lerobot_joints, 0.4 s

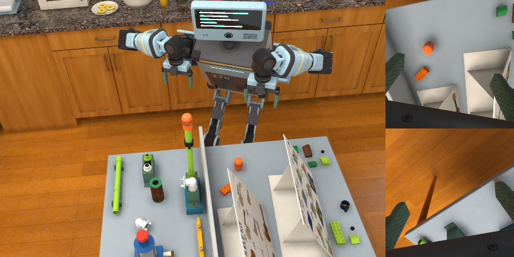R joints 157 41 -87 112 -56 103 -105, 395 -168 279, 0 0 -100, 0 100 0, 110. L joints 165 37 -100 83 -57 110 -131, 489 234 347, 0 0 -100, 0 100 0, 110. Torso joints 333. Base. Camera 1792 460 1514, -65 -27 -71, -33 94 -5
{"right_j1.pos": 156.5, "right_j2.pos": 41.3, "right_j3.pos": -87.0, "right_j4.pos": 111.7, "right_j5.pos": -55.7, "right_j6.pos": 103.1, "right_j7.pos": -104.7, "right_grip.pos": 100, "left_j1.pos": 165.1, "left_j2.pos": 37.2, "left_j3.pos": -100.0, "left_j4.pos": 83.4, "left_j5.pos": -57.3, "left_j6.pos": 109.9, "left_j7.pos": -130.9, "left_grip.pos": 100, "t1.pos": 333.2, "forward.pos": 0.0, "left.pos": 0.0, "turn_left.pos": 0.0}

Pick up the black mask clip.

{"right_j1.pos": 156.4, "right_j2.pos": 41.1, "right_j3.pos": -87.1, "right_j4.pos": 111.5, "right_j5.pos": -55.7, "right_j6.pos": 103.1, "right_j7.pos": -104.7, "right_grip.pos": 100, "left_j1.pos": 165.0, "left_j2.pos": 37.2, "left_j3.pos": -100.0, "left_j4.pos": 83.2, "left_j5.pos": -57.3, "left_j6.pos": 109.9, "left_j7.pos": -131.1, "left_grip.pos": 100, "t1.pos": 333.2, "forward.pos": 63.5, "left.pos": -39.2, "turn_left.pos": 6.7}
